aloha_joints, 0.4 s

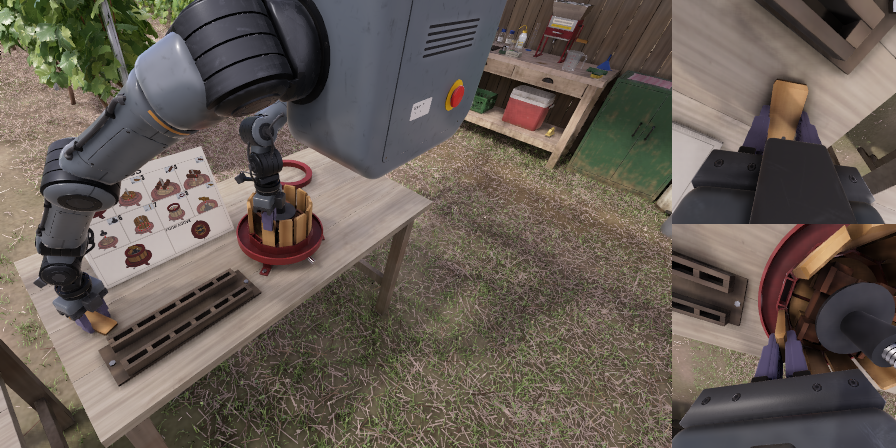R joints 69 6 -117 91 -62 -21 -35, 325 -2 943, -1 0 -100, 50 -87 0, 11. L joints 51 29 -126 28 -29 22 -45, 456 469 792, 0 -1 -100, -37 93 -1, 39. Torso joints 656. Base. Camera -317 477 1610, 49 -60 -63, -73 -68 8
[0.896, 0.509, -2.199, 0.486, -0.504, 0.385, -0.779, 0.41, 1.197, 0.103, -2.033, 1.587, -1.077, -0.374, -0.614, 0.12, 0.656, 0.000, 0.000, 0.000]

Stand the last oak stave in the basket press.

[0.905, 0.522, -2.195, 0.509, -0.507, 0.373, -0.782, 0.31, 1.200, 0.105, -2.031, 1.593, -1.079, -0.375, -0.611, 0.26, 0.656, 0.000, 0.000, 0.000]
